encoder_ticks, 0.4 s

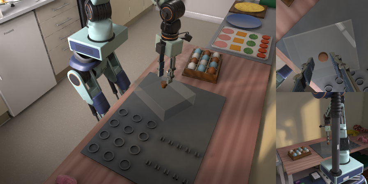R joints 29 23 13 105 -7 53 -76, 472 -147 140, 0 0 -100, 89 -45 0, 47. Torso joints 374. Base. Camera 729 -857 720, -36 65 -67, 88 48 0
2381,2311,2201,3246,1971,2645,1185,47,374,0,0,2048

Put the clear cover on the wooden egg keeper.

2398,2319,2203,3263,1980,2609,1161,47,374,0,0,2048
